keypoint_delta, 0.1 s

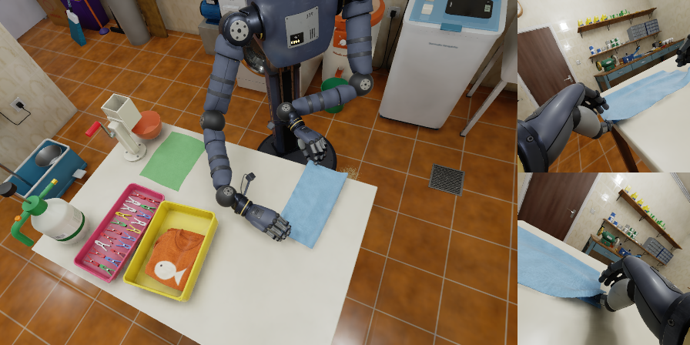R -35 972 382, 53 81 -24, 66 -58 -48, 21, tips 15 29 124, 21 65 125, 4 65 125, -13 65 121, -28 67 110. L 88 972 649, 19 75 -63, -62 59 52, 22, tips 15 -29 124, 21 -65 125, 4 -65 126, -12 -65 121, -28 -67 109. Base. Camera 1879, -10 84 53, 99 12 0

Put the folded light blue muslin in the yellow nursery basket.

R504493499477511512487513506t500501500i500499500m500500500r500500500l500500500 L500500506502497497497503502t500500500i500500500m500500500r500500500l500500500 B500500500
